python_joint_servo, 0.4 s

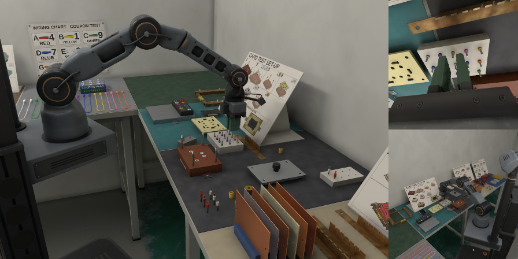R joints 31 55 69 0 56 -5, 553 -297 72, 0 1 -100, -44 -90 -1, 14. Torso joints 523. Base. Camera -334 -1030 557, 63 67 -40, 73 -69 -1
arm.servo_j([0.545, 0.959, 1.203, 0.007, 0.986, -0.092])
arm.gripper.move(0.014)
torso.move(0.523)
base.move(0.000, 0.000, 0.000)

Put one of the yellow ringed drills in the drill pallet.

arm.servo_j([0.543, 0.964, 1.211, 0.005, 0.968, -0.089])
